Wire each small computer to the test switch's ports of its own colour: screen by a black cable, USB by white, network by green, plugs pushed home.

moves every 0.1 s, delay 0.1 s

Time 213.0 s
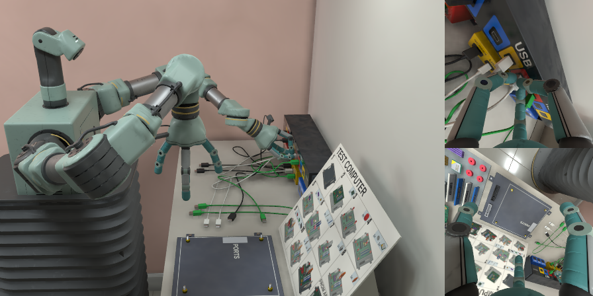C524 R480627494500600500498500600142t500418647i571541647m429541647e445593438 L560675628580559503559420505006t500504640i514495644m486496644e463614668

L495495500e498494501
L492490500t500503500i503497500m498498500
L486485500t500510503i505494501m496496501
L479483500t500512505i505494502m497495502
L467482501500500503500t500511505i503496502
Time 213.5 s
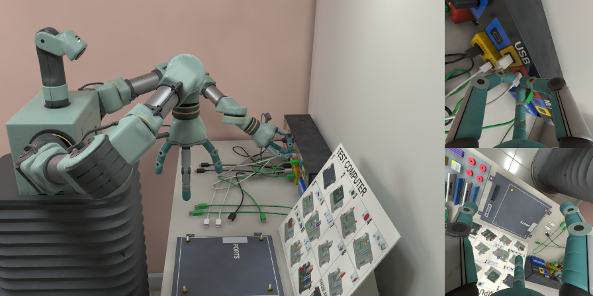C524 R480627494500600500498500600142t500418647i571541647m429541647e444593438 L557672628581559503559419505018t500513642i518492644m482493645e461612670

L457485501500499506500t500507503m499497501
L453489502499490508500i500499501e489478505
L455493503499479508500t500502501e501476490
L459496504499469509500
L461498505499465509500t500501500
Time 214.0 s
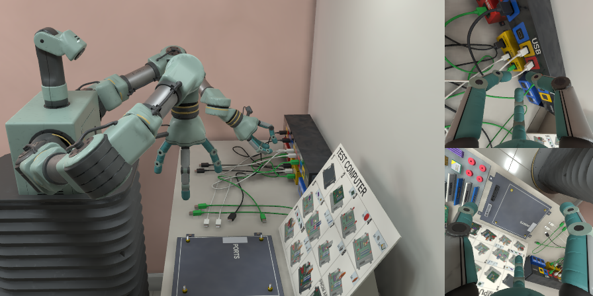C524 R479627494500600500498500600142t500418647i571541647m429541647e444593438 L539668629574566513564425514029t500522646i520489647m481489646e455604674

L462499507497463510500
L462500509495463510500
L463501510493463510500
L464503511492463510500
L467504512491463509500
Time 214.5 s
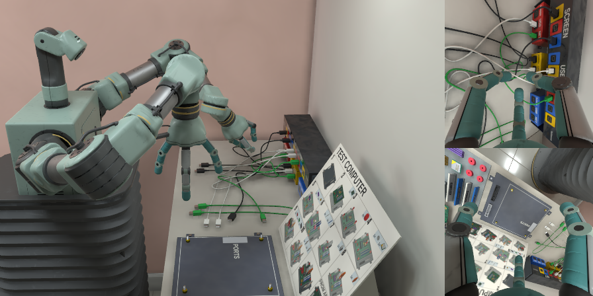C524 R480627494500600500498500600142t500418647i571541647m429541647e444593438 L522668634548577542556436553029t500523646i520489647m480489646e460596665

L469504513491464507500e503501496
L470505514491464506500
L470506515491463504500
L471507516492463503500
L472508517492463502500
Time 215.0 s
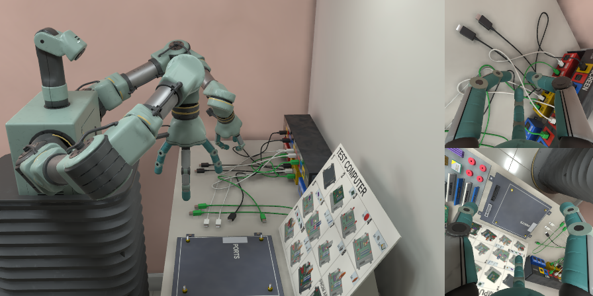C524 R480627494500600500498500600142t500418647i571541647m429541647e444593438 L509671639517586548528449581029t500523646i520489647m480489646e460597665

L474509518494463501500
L476510517495463500500
L479510517497462500500
L481510516497462499500
L483511516499462500500
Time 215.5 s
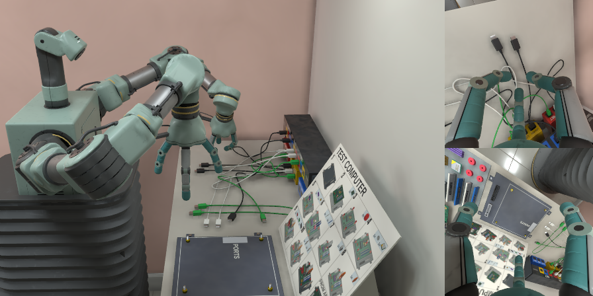C524 R480627494500600500498500600142t500418647i571541647m429541647e444593438 L497676647488590541474457587029t500523646i520489647m480489646e457603671

L485511516501463501500
L488511515503463503500
L490512515504463504500
L493513515505463506500
L495514515505464508500
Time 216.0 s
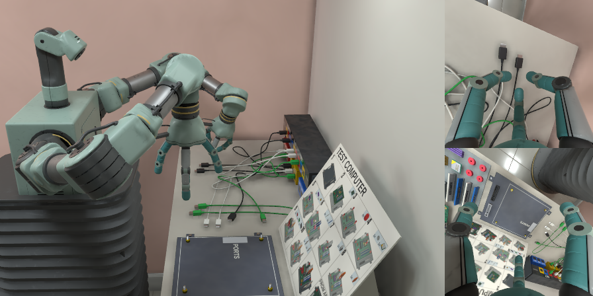C524 R480627494500600500498500600142t500418647i571541647m429541647e444593438 L491681653465589530433454558029t500523646i520489647m480489646e456610675

L498513514505465511500
L500513513505466513500
L502512511504468515500
L504511509503471515500
L504508507502476513500
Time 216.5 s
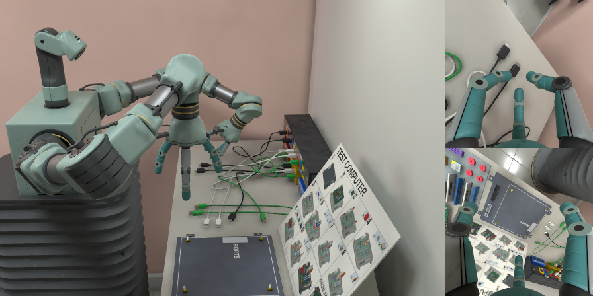C524 R480627494500600500498500600142t500418647i571541647m429541647e444593438 L490687658438578510424437515029t500523646i520489647m480489646e461618671

L503506506502481511500
L502504504502487507500
L501502502501491504500
hold
hold
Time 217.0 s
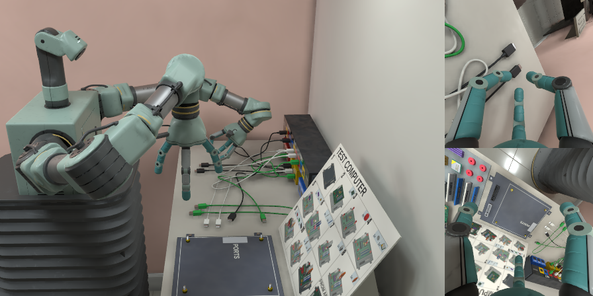C524 R480627494500600500498500600142t500418647i571541647m429541647e444593438 L492690660428569495431427496029t500523646i520489647m480489646e468624662

hold
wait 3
L497499500500500501500
L496499500
hold
hold
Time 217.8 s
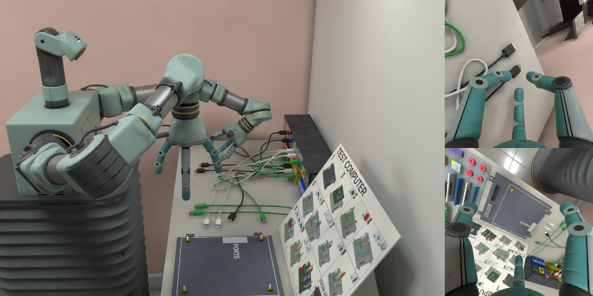C524 R480627494500600500498500600142t500418647i571541647m429541647e444593438 L492690660427568495432427495029t500523646i520489647m480489646e468625661

hold
L492503499500501501500
L486507498500501503500
L481512498500501504500
L481514498500501505500
L485514499499501505500
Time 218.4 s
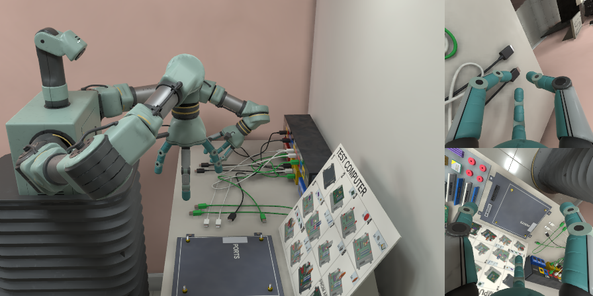C524 R480627494500600500498500600142t500418647i571541647m429541647e444593438 L488692660425566496434425496029t500523646i520489647m480489646e467626663

L491513499499500505500
L496512499500500505500
L497510499500500504500
L498506499500500503500
hold
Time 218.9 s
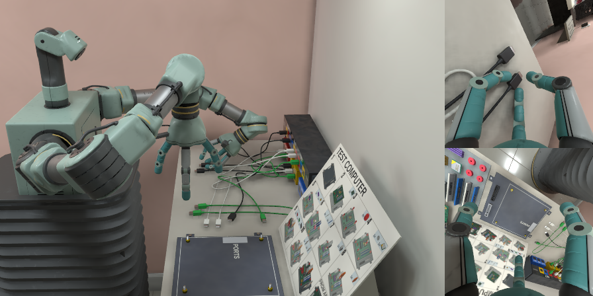C524 R480627494500600500498500600142t500418647i571541647m429541647e444593438 L485698660420560496440420497029t500523646i520489646m480489646e468631661

Li501497501m499498501
L497501500t500497500i498499501m503499501
Lt500497499i496500499m504500499
L497502500t500490496i486506494m513505494
Lt500482492i477511487m522510488
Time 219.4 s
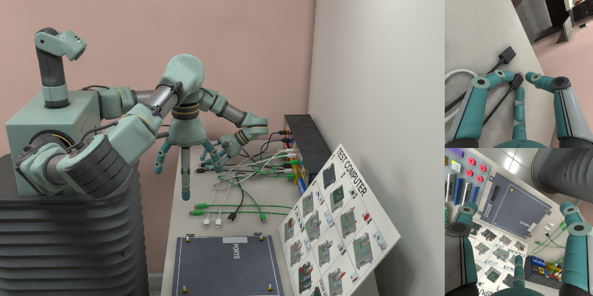C524 R480627494500600500498500600142t500418647i571541647m429541647e444593438 L485698659419559495441419497024t500521646i518492646m482492646e469632660

Lt500483492i477511486m522511487
Lt500492496i480507489m520507489
Lt500514508i505493504m497494504
Lt500517508i505492504m496493504
L498499500t500509505i497494501m503494501
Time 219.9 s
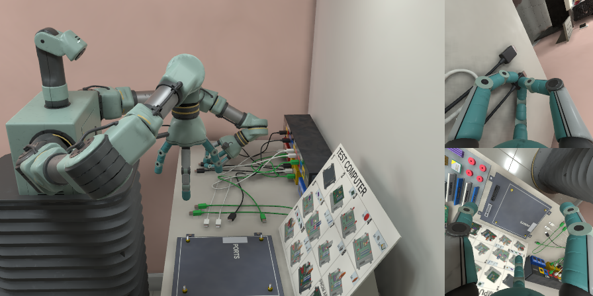C524 R480627494500600500498500600142t500418647i571541647m429541647e444593438 L485699660419559495441419497010t500509642i515498644m484497644e469632660

Lt500489495i483505492m516504492
Lt500477488i473511483m526511484
Lt500478487i471513479m528513480
Lt500489493i472510481m527510482
Lt500492495m528509482
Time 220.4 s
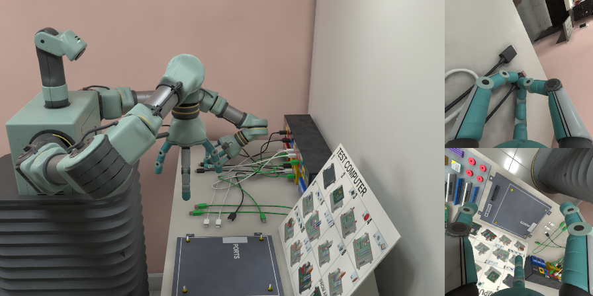C524 R480627494500600500498500600142t500418647i571541647m429541647e444593438 L485699660419559495441419497006t500505640i514498644m485498644e469633660

hold
L497496499
L498493499m528508482
L498488499i472509481
L498484500
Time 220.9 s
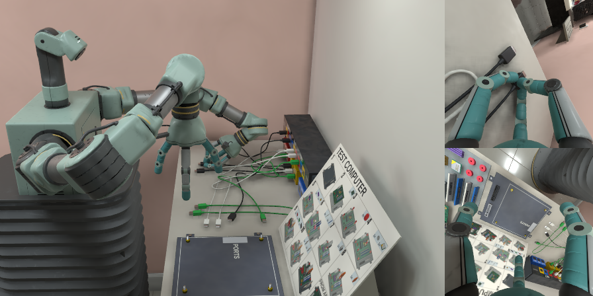C524 R480627494500600500498500600142t500418647i571541647m429541647e444593438 L485698660419559495441419497006t500505640i514498644m485498644e469632660

L497480500500500497500
L497479500500500494500
L498484500500500494500i472508481
L498491499
Lm529507481
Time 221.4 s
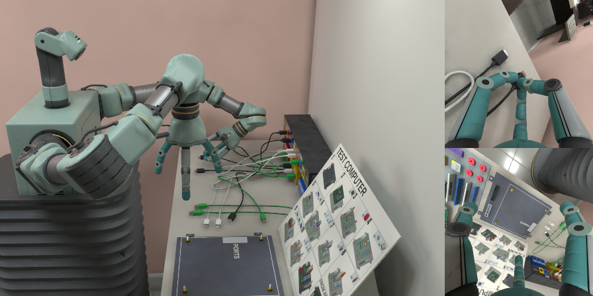C524 R479627494500600500498500600142t500418647i571541647m429541647e444593438 L485691660423563496437423497006t500505640i514498644m485498644e466625665

Lt500493496
Li471508481
L498498500500501499500
L498497503500505497500
L497496506499511494500
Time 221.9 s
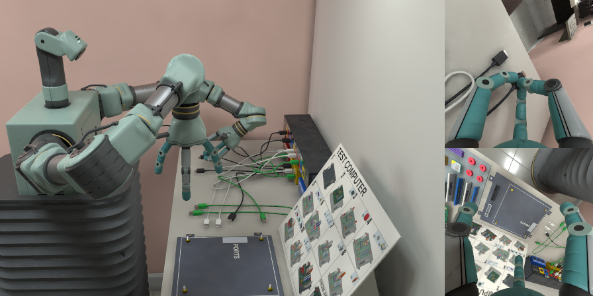C524 R480627494500600500498500600142t500418647i571541647m429541647e444593438 L485691659423564496436423497006t500505640i514498644m485498644e465625666

L497494511499519489500
L496493515498525486500
L498491518497530484500
L499491520496532484500i471507481
L502491522494534485500m530506481
